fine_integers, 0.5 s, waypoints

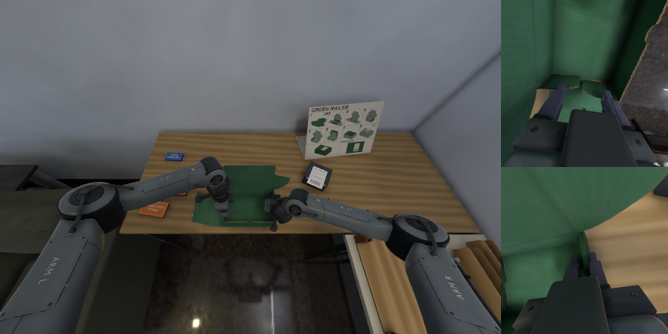R 529 -107 57, 51 3 -86, 1 -100 -3, 22. L 494 115 85, 0 -1 -100, -100 -2 0, 69. Base. Head 0 57. Camera 231 0 828, 54 0 -84, 0 -100 0
52946,-10669,5685,-30008,-58,-8270,2167,49396,11506,8536,22394,-21915,26,6898,0,0,0,14,10004

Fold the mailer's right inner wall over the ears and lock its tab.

52608,-11731,2977,-32131,606,-8674,1950,49288,11729,7652,22465,-21916,60,6942,5,-11,-3,36,9993
